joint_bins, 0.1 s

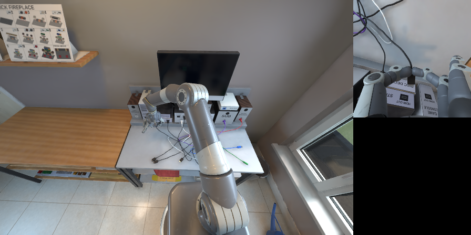R joints -11 54 27 81 -45 59 -71, 641 303 145, 4 1 -100, -20 98 0, 0, tips 0 -12 158, 30 104 173, 0 8 161, -30 95 176. Torso joints 813. Base. Camera 19 153 921, 68 -3 -74, -4 -100 0

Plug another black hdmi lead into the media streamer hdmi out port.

125 133 124 117 129 133 135 0 128 128 128 128 128 128 128 128 128 128 128 128 128 128 128 128
